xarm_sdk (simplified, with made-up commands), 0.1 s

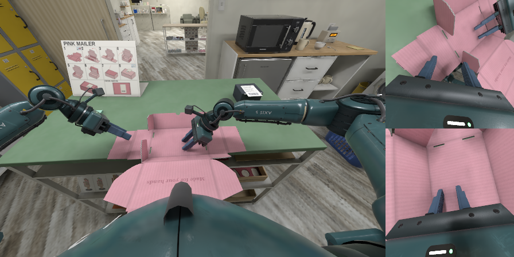R 430 0 878, -1 63 -78, 100 2 1, 30. L 441 219 942, 8 -61 -79, -73 -58 37, 60. Base. Head -4 45. Camera 108 -6 1289, 70 -5 -71, -7 -100 0
right.set_servo_cartesian([430.3, -0.3, 878.2, 179.6, -38.7, 91.6])
right.set_gripper_position(232)
left.set_servo_cartesian([441.4, 218.5, 942.3, 154.5, -29.4, -38.5])
left.set_gripper_position(463)
base.move(0.0, 0.0, 0.0)
head.move(-4.2, 45.4)

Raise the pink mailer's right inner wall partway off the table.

right.set_servo_cartesian([430.8, -0.2, 865.3, 179.7, -37.8, 91.4])
left.set_servo_cartesian([446.8, 228.4, 946.4, 152.2, -19.3, -25.0])
base.move(0.0, 0.1, 0.0)
